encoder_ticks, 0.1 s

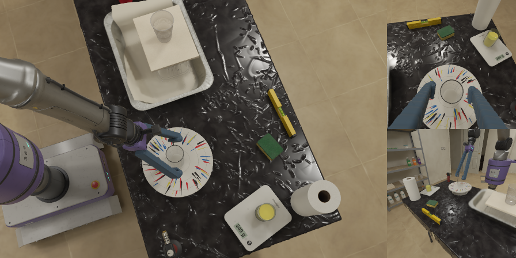R joints 19 29 128 -3 2 3, 669 -215 192, 34 -12 -93, -32 -95 0, 100. Torso joints 201. Camera 648 -492 1479, 9 26 -96, 95 -32 0
2259,2379,3502,2016,2073,2080,100,201

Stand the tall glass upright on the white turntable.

2259,2357,3501,2026,2095,2071,113,201
